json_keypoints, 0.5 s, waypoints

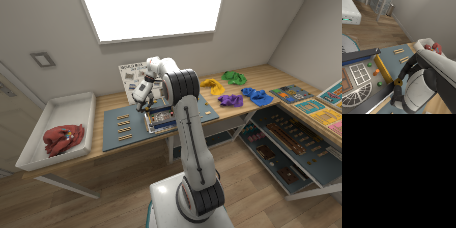R 619 94 87, 1 0 -100, -50 87 -1, 9, tips 24 45 154, 25 86 156, 9 63 92, -14 60 82, -31 59 74. Base. Camera 17 130 669, 64 -23 -74, -34 -94 0
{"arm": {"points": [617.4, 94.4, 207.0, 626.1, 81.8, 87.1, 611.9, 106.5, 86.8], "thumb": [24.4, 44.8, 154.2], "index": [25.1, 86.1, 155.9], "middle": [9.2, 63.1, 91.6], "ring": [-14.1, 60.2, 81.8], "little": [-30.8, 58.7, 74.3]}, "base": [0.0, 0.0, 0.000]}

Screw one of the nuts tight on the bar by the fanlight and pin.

{"arm": {"points": [618.5, 93.7, 202.7, 621.0, 82.9, 82.8, 618.0, 102.7, 82.6], "thumb": [25.6, 51.0, 152.3], "index": [26.3, 80.0, 153.8], "middle": [9.2, 64.1, 89.6], "ring": [-14.1, 61.1, 79.9], "little": [-30.3, 59.8, 72.7]}, "base": [0.2, 0.1, 0.000]}
